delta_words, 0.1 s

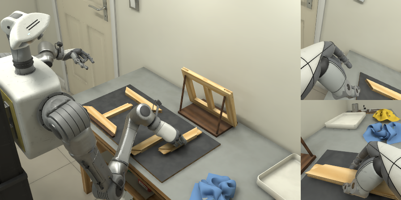R 137 1053 1234, 48 78 40, 63 0 -77, 20, tips 14 24 134, 16 74 135, 7 47 72, -11 44 64. L -327 909 1683, 78 57 -26, -32 0 -95, 32, tips 13 -18 134, 16 -84 135, 7 -47 80, -11 -43 71. Base. Camera 1089, 0 56 83, 100 0 0

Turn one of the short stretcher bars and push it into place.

R left 1 up 16 away 1 ccw 1 close 15t502526493i504474492m500500497r500501498 L right 0t500500500m500500500r500499500 B500500500
